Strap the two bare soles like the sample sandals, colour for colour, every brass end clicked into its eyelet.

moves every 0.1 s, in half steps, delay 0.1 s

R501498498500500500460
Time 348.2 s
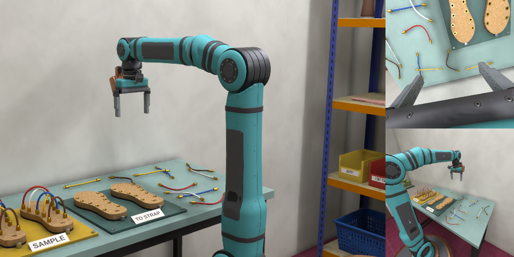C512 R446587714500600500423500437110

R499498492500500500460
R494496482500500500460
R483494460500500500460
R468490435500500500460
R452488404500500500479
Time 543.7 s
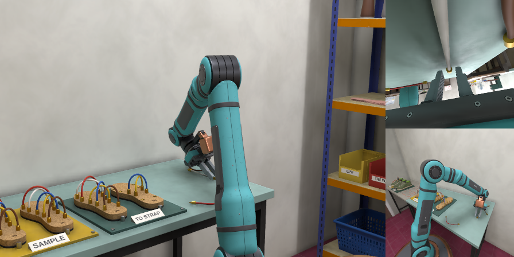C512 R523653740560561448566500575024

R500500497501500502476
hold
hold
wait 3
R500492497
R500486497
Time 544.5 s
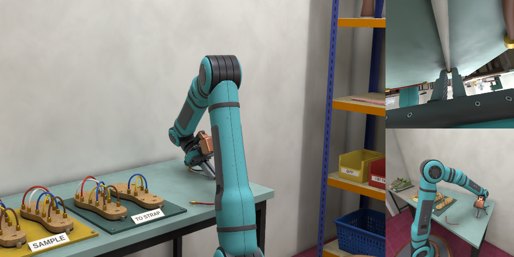C512 R523653740559562448566500575010

R500470497
R499454498500496500500
R499428498503492503500
R499400498507484505500
R495368494509472511500
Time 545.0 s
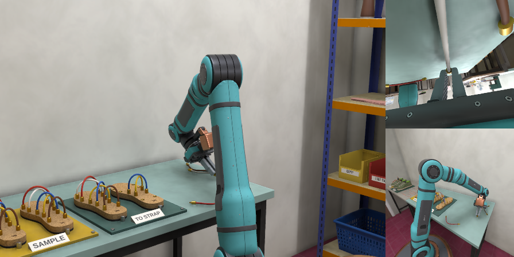C512 R523646740560562450564500577010

R487348490513458515500
R465342477515444523500
R438352465517434529500
R404382447518426536500
R377412434517420541500
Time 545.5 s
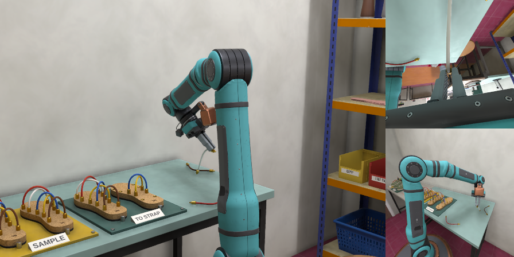C512 R515617736562576479533499594010

R357440425512416547500
R346460422508416550500
R341472419502420552500
R339480418497426552500
R337484417493436552500
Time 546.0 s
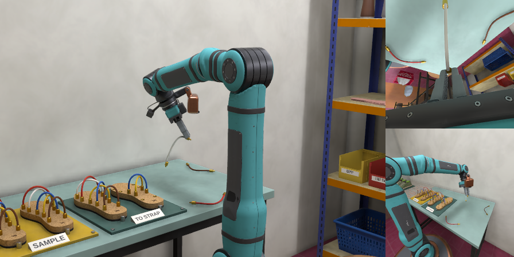C512 R487609722539592510482497598010

R338488419491446549500
R338492418490462545500
R339494420488476540500
R344500421489488532500
R353506426489494526500
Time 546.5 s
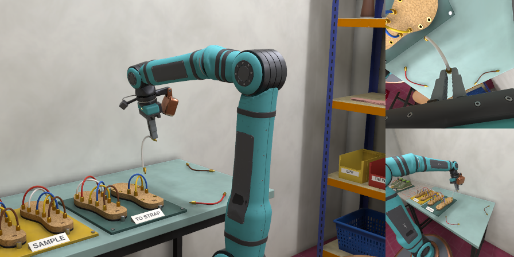C512 R460607709511599512459493591010

R370514433492498518500
R386524442493498514500
R408550452494500513500
R426582460491500518500
R451618472485498537500
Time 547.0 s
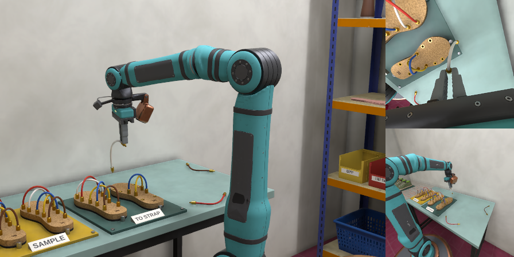C512 R436613696499600508457493590010

R475640482478498556500
R516636494473498569500
R553616506474498572500
R578580513479500563500
R585548516484502548500
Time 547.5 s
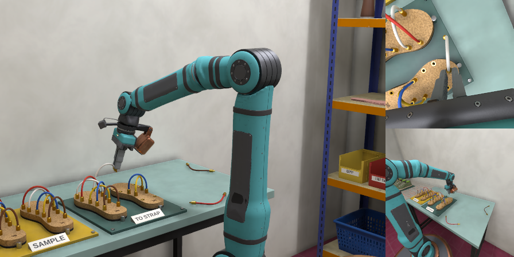C512 R436635694465593493457491590010

R573524514491502529500
R558512509495500515500
R540508505
R527504503
R517500501499500502500
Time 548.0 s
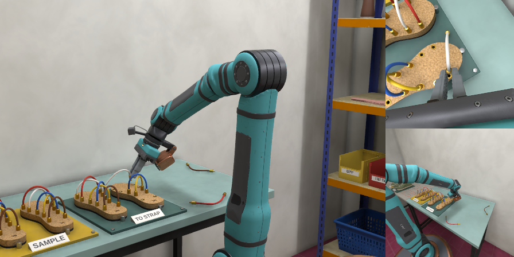C512 R448640697450585488459489591010

hold
R504498500
hold
hold
hold
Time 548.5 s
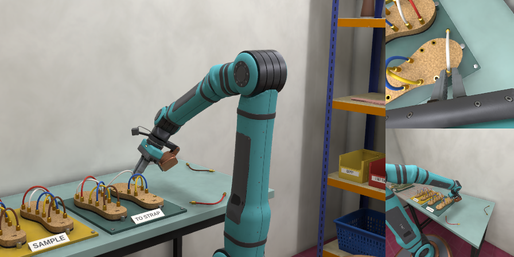C512 R450640697449585487459489591010

R501504498502500501500
R501510498501500503500
R501516498
R503516499
R501516498
R501518498
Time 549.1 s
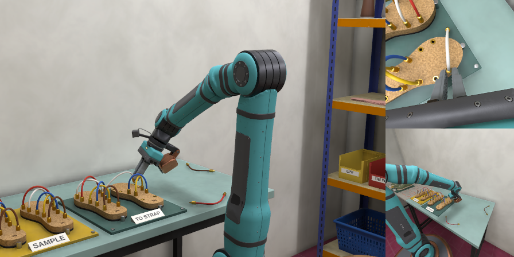C512 R450642697448585488460488591010

R499520497
R499524497
R499526497
hold
R497528497
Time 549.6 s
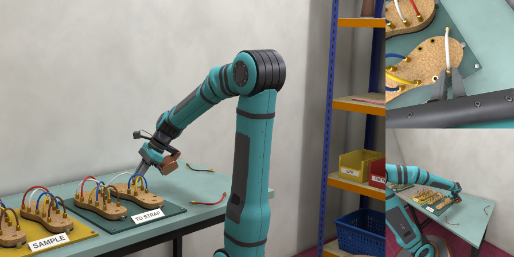C512 R450643697446583488460487591010

R497530497
R497532497
hold
R496534498
R496536498
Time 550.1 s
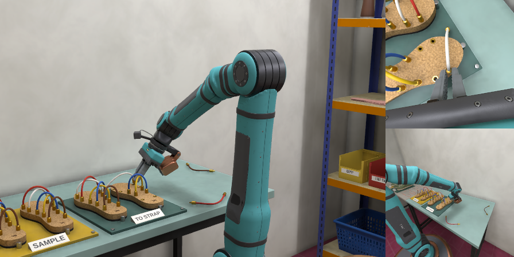C512 R450643697446583488460487591010

R498538499
R498538499
hold
hold
hold
